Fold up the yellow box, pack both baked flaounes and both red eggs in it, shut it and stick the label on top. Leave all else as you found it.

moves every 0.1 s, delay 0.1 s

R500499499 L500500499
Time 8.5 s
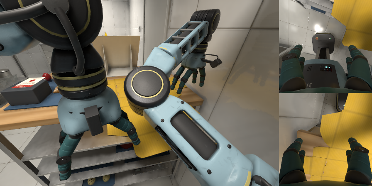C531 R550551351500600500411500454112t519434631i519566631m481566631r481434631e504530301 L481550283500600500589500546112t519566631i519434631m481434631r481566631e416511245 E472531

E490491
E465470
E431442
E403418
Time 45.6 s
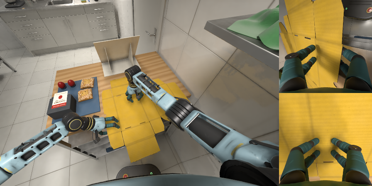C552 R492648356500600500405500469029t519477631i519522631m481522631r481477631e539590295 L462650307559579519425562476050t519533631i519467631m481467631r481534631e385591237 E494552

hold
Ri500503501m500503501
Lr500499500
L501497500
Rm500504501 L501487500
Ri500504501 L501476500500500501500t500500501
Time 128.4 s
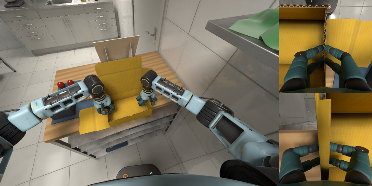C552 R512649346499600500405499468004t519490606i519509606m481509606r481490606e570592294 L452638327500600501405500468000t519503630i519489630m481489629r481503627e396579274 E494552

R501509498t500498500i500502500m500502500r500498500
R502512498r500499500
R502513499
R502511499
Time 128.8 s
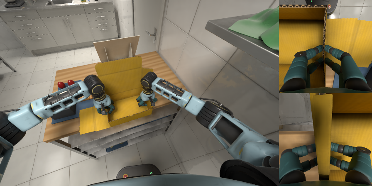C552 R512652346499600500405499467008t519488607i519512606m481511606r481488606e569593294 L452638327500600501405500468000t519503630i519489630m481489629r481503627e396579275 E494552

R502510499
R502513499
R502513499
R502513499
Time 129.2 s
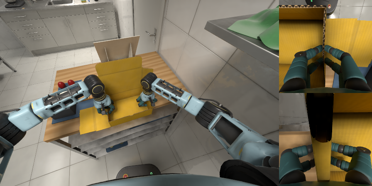C552 R512652347499600501405499467008t519487607i519512606m481512606r481488606e569593295 L452638328500600501405500467000t519503630i519489630m481489629r481503627e397579275 E494552

Rm500499500
hold
Rt500501500
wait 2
R502508499t500491500i500509501m500509501r500491501 L501497501t500495498i500506498m500506498r500497499
R502504499t500478509i500520510m500524510r500477510 L501495501t500499500i500501500m500501500r500499500
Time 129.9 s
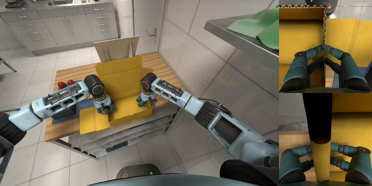C552 R512652347499600501405499467008t519488607i519512606m481511606r481487606e569593296 L452638328500600501405500467000t519503630i519489630m481489629r481503627e397579276 E494552

R502499500t500468520i500526522m500531522r500469522 L501492501t500502500i500498500m500498500r500501500
R502493500t500479520m500522520r500479520 L501490500t500503500i500497500m500496500r500503500
R501482499t500491512i500516515r500490512 L501485499t500509500i500494500m500493500r500507500
R500473498t500495506i500517509m500516509r500495505 L500481500t500524500i500481500m500480501r500523502
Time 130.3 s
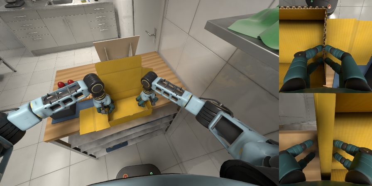C552 R512650347499600500405499468051t519461624i519528621m481530622r481461624e569593295 L452636328500600501405500468003t519505630i519487630m481487629r481506628e396578275 E494552

R499459499500500499500t500498502i500517505m500516505 L499477500t500524501i500480501m500479502r500525503
R499450498i500507502m500506502r500498501 L498475497t500518500i500486500m500486501
R496454496i500500499m500499499 L491478488501500497500m500495501
R492463494i500497499 L481483478502500494500t500504500m500499500r500505500
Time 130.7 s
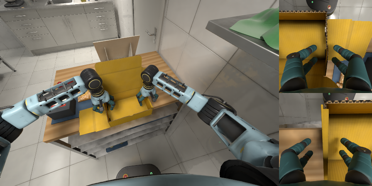C552 R512638346499600500405499468074t518457630i519546630m481547631r481457629e571590296 L452629327500600501405501467044t519529631i519469631m481468631r481528631e395576275 E494552

R485474493 L468490468503500489500
R480482492 L459495459504500486500
R477487491 L454497455504500485500
R479489491 L455497455504500486500
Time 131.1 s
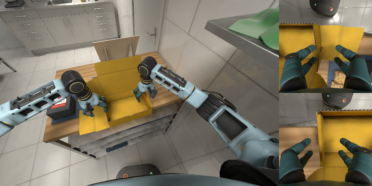C552 R506628344499600500405499468071t518457630i519544629m481543629r481457629e567587299 L442624316513599505406514468050t519533631i519467631m481467631r481533631e379569255 E494552

R486493493 L469498468503500490500
R494496497 L485499483
hold
hold
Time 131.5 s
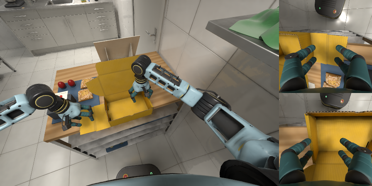C552 R502625343500600500405500468071t518457630i519543629m481543629r481457629e565586301 L432624307524597509409525469050t519533631i519467631m481467631r481533631e374562242 E494552

hold
hold
hold
L501499498
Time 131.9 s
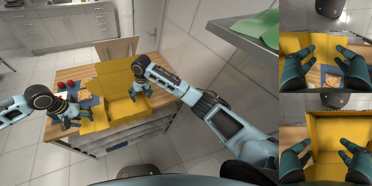C552 R502625342500600500405500468071t518457630i519543629m481543629r481457629e564586300 L432624307524597508409526468050t519533631i519467631m481467631r481533631e374562241 E494552

R501499498 L501499498
R501499498
L501500498
hold
hold
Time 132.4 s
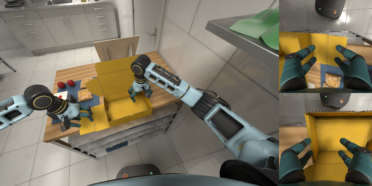C552 R502625342499600500405500468071t518457630i519543629m481543629r481457629e564586300 L432624306524597508409526468050t519533631i519467631m481467631r481533631e373562240 E494552

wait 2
Lt500502501i500498501m500498501r500502501
Lt500509502i500490502m500490502r500510502
Lt500518502i500479502m500478502r500521502
Lt500525500i500472500m500472500r500528500
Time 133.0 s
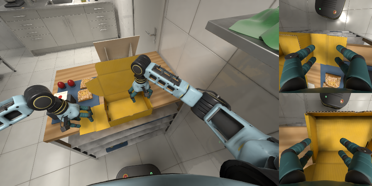C552 R502625342499600500405500468071t518457630i519543629m481543629r481457629e564586300 L432624306524597508409525468061t519539633i519462632m481462632r481538632e373562240 E494552

Lt500523498i500475498m500475498r500525498
Lt500515498
hold
hold
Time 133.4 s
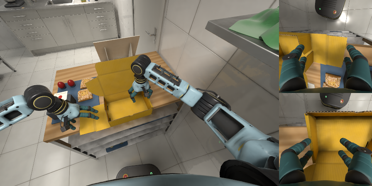C552 R502625342499600500405500468071t518457630i519543629m481543629r481457629e564586300 L432624306524597508409525468111t519563632i519436632m481437632r481563632e373562240 E494552

Li500499500m500499500
R500501498 L496505496501500496500t500488500i500512500m500512500r500488500
R497504497 L486515490503500489500
R494507496 L476524484505500484500t500490500i500511500r500489500
